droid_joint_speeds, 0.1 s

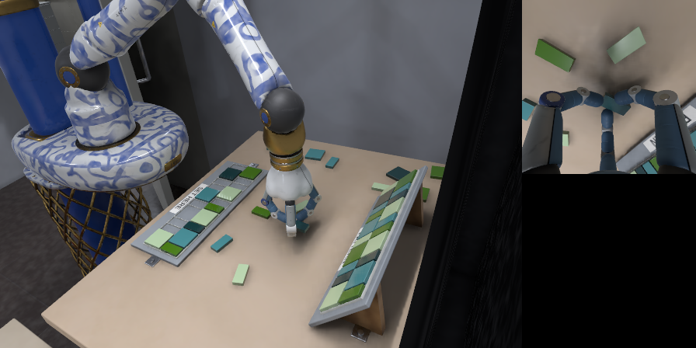R joints -21 53 -29 92 34 44 -23, 572 11 19, 0 1 -100, 100 -1 0, 20, tips 0 -17 131, 17 8 132, -17 7 132. Torso joints 596. Base. Camera 865 -470 523, -50 67 -55, 84 53 -12

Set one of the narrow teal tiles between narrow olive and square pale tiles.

[-0.14, -0.61, 0.07, 1.11, 0.00, -0.52, -0.22, 0.96, 0.000, 0.000, 0.000, 0.000, 0.000, 0.000, 0.000, 0.000, 0.000, 0.000, 0.000, 0.000, 0.00]
